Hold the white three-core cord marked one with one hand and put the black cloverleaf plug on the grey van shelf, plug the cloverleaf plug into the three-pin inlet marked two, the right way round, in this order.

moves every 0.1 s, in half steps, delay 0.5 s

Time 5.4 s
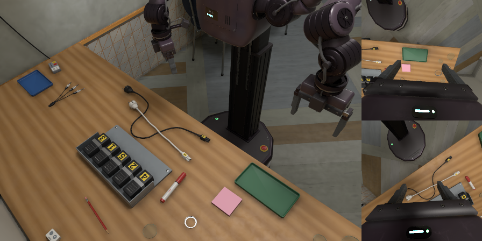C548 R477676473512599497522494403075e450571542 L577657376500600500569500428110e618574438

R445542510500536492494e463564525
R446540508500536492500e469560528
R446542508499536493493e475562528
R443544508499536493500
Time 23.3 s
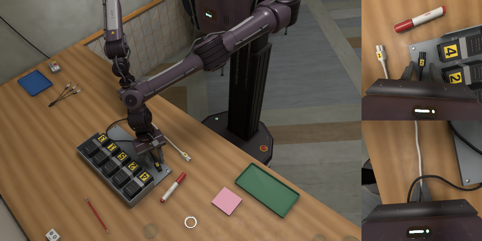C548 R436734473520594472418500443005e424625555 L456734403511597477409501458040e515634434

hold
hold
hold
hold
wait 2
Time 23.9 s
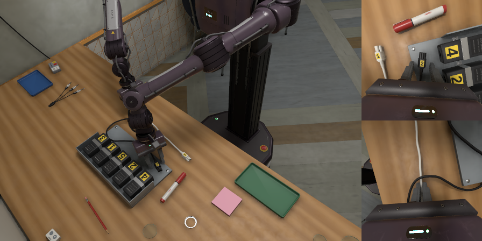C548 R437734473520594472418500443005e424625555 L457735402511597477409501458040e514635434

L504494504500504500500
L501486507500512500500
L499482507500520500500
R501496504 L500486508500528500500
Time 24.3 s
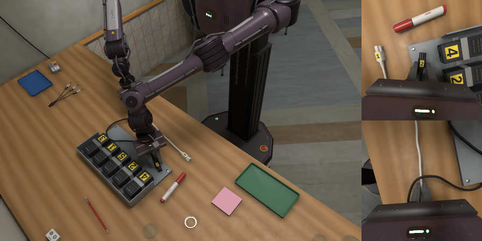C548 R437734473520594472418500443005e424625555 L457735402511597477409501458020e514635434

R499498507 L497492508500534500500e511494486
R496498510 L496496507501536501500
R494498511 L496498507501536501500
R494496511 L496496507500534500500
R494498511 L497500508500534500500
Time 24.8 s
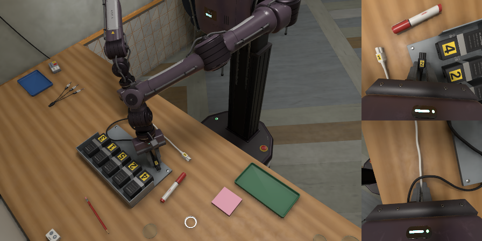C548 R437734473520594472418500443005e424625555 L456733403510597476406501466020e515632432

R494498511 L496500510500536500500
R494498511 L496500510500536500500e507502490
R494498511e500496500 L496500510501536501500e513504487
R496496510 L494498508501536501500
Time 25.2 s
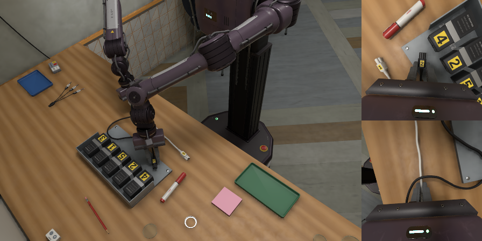C548 R435734475520594472418500442005e424626557 L454732405503597474400500492020e518629428

R497496506 L494498508499536501500
R501502507 L499504510500536500500
L496498507500534500500e506504492
R501498501 L494498506501534501500e508506489
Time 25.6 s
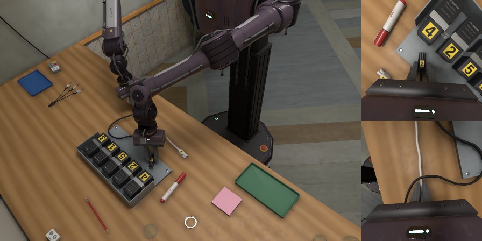C548 R434734478520594472418500443005e425626560 L453732407497597474401501516020e520627426

L496500507501536501500e507502490
L494500506500534500500
L490498501500528500500
L487498499500518500500e493514504
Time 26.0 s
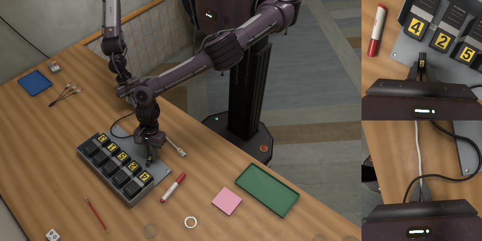C548 R432734479520594472418500443005e425625561 L451733409489597477411501545020e522625423

L490500496e494522506
L496500496e494518506
hold
L503500500
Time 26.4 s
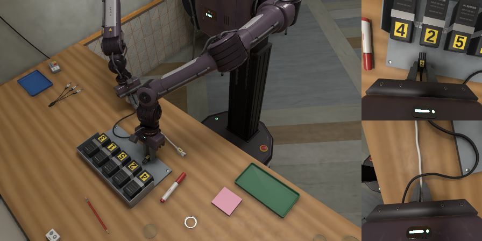C548 R432734479520594472418500442005e425625561 L449733410484597480424500565020e524625421

hold
hold
hold
hold
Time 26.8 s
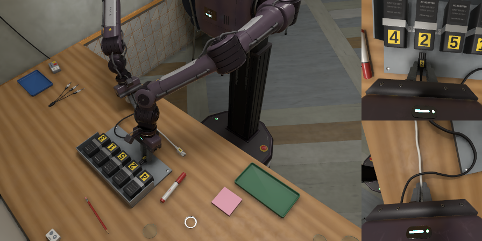C548 R432734479520594472418500443005e425625561 L446733409482597482431501572020e524627421

L501498499
hold
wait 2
L503498500
L501498499500502503500
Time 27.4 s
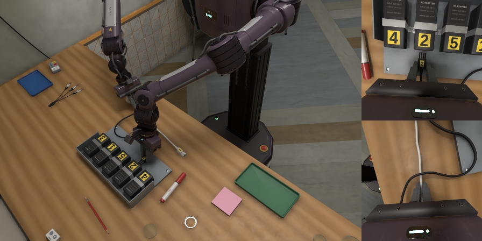C548 R432734480520594472418500443005e425625561 L446734409482597482431501572020e524628422

L499500499
L496498496
L496498493
L494498492
L494498492
L493498490
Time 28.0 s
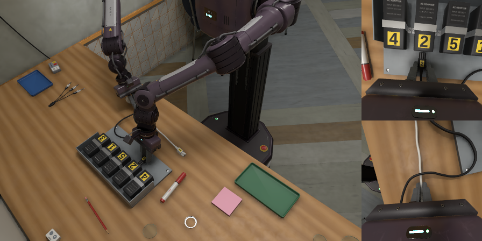C548 R432734480520594472418500443005e425625561 L446734409481597482431500573020e524628422

L490498490
L490498490
L490498487
L486498483
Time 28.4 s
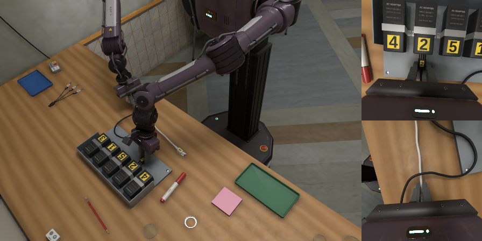C548 R432734480520594472418500443005e425625561 L444734408481597482431500573020e523628422

L483496480
L480496480
L479496479
L477496477
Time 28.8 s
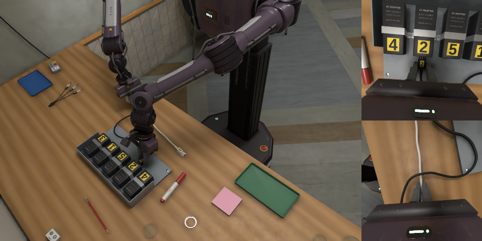C548 R432733480520594472418500442005e425625561 L443734407482597483431500573020e521630424

L476496476
L475494475
L475494475e494520511
L476494476
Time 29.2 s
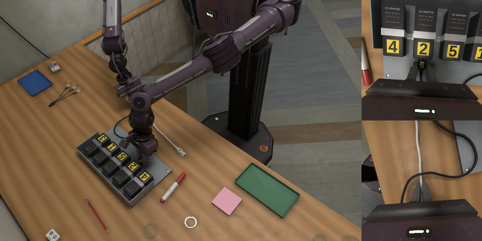C548 R433733480520594472418500442005e425625560 L443734406483597484431500573021e520631426

L473494473
L501500499500500500500
hold
L500500500499502501500
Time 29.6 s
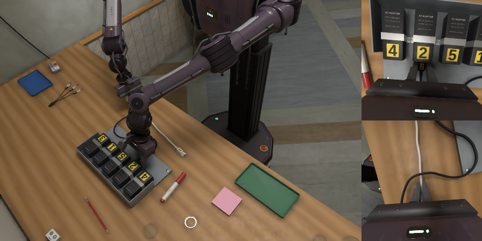C548 R433733480520594472418500442005e425625560 L441734404484597484431500573021e518633429

hold
hold
hold
hold
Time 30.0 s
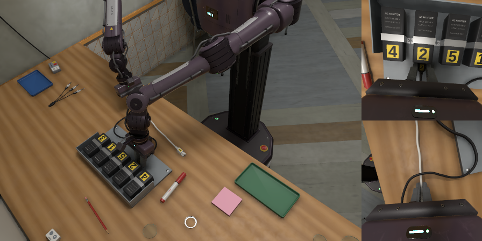C548 R433733480520594472418500442005e425625560 L441734404485598485431501572021e517635430

hold
L501500501
L503500503
L504500504
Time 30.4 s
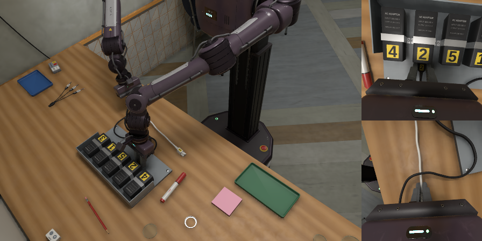C548 R432734480520594472418500443005e424625561 L441734404486598485431501572021e518634429

L506500506
L507500507
L506500506
hold
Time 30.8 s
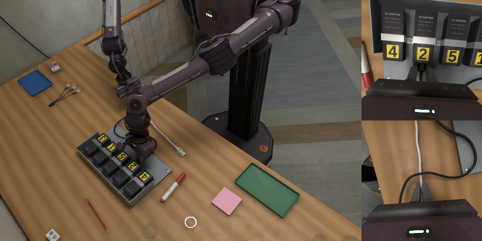C548 R432734480520594472418500443005e425625561 L441734404485598484431501572021e518634429

hold
hold
R503500500 L506500506501500501523
R503504500
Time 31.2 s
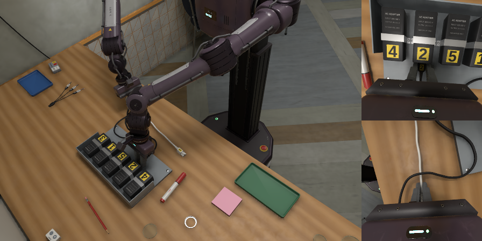C548 R432734479520594472418500443005e425625561 L441734404485598484431501572021e519633427

R503508500
R504512501
R503510500 L507490501
R503506500500500500521 L510480504
R503502500 L514466508
L520450514
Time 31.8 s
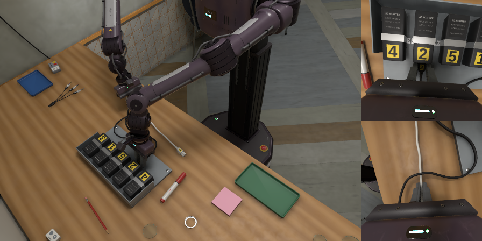C548 R432734479520594472418500443005e425625561 L441734404484598484431501572023e519633427

L527434521
R501496501 L532420527
R500488503 L532418530
R499478504e499502510 L530422527
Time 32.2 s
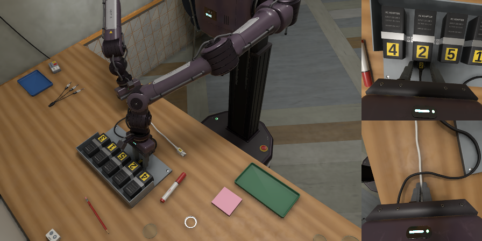C548 R432736480520594472418500443005e425626560 L441733405484598485431500573044e520632426

R499462507e501500521 L524442521
R497448511 L516464513
R493430510 L508482506
R492418511
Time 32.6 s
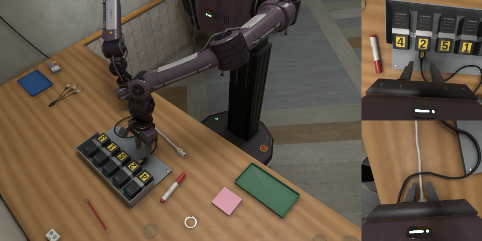C548 R432737480520594472418501442026e425626560 L446719410484597484431500572044e527621419

R493410513
R496410513
R497430508
R500456506
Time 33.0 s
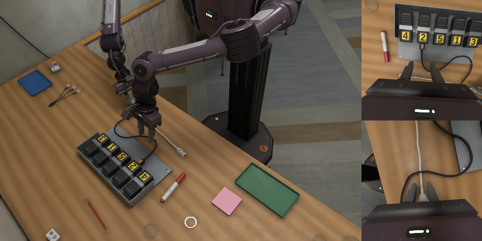C548 R431729481520594472418500442026e425625565 L451706414484597484431500573044e532613416

R500480503
hold
hold
hold
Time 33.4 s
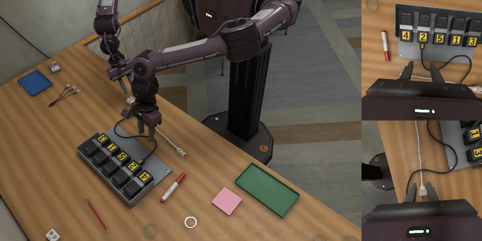C548 R429710484520594472418500443026e427618573 L451706414484598485431500572044e532613416

hold
hold
hold
hold
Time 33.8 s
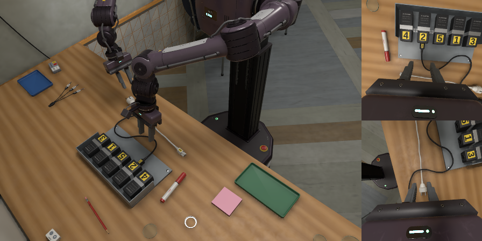C548 R429705484520594472418500443026e427617575 L451706414484598485431500572044e532613416

hold
hold
hold
hold
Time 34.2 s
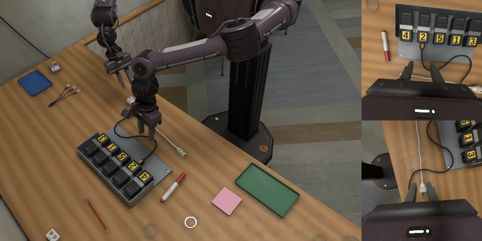C548 R429705484520594472418500442026e427617574 L451706414484598485431500573044e532613416

hold
hold
hold
hold
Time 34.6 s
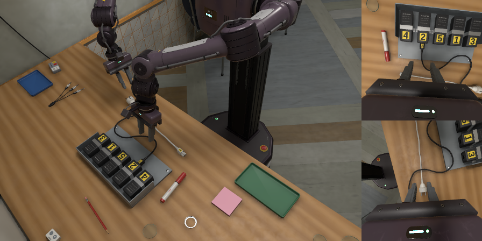C548 R429705484520594472418501442026e427617574 L451706414484598485431500572044e532613416

done
